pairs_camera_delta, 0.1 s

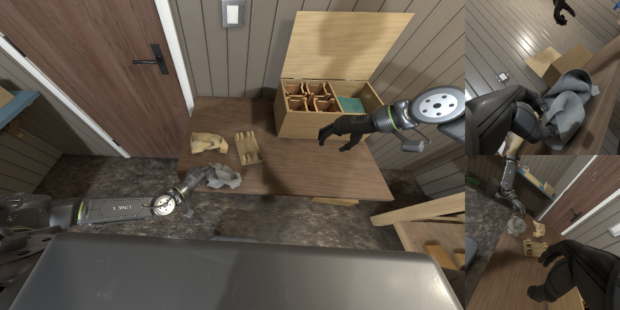R 295 -30 458, 0 54 84, -88 -40 26, 42, tips 13 12 104, 20 66 105, 6 67 105, -8 34 55, -18 33 50. L -96 82 631, 40 -3 92, -47 85 23, 26, tips 13 -20 104, 20 -58 105, 5 -59 105, -8 -34 55, -18 -33 50. Base. Head 3 57. Camera 613, 0 -54 -84

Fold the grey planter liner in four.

R: position x=+0 y=+0 z=+0 rotation rx=+0.0 ry=+0.1 rz=-0.1 grip=-1 thumb thumb_x=+0 thumb_y=+0 thumb_z=+0 index index_x=+1 index_y=-1 index_z=+0 middle middle_x=-1 middle_y=+1 middle_z=+0 little little_x=+0 little_y=+0 little_z=+0 | L: position x=+3 y=-2 z=+1 grip=-10 thumb thumb_x=+0 thumb_y=-6 thumb_z=-1 index index_x=+0 index_y=+5 index_z=-1 middle middle_x=+0 middle_y=+4 middle_z=-1 ring ring_x=+0 ring_y=+0 ring_z=+1 little little_x=+0 little_y=-1 little_z=+0 | base forward=+0 left=+0 turn_left=+0.0
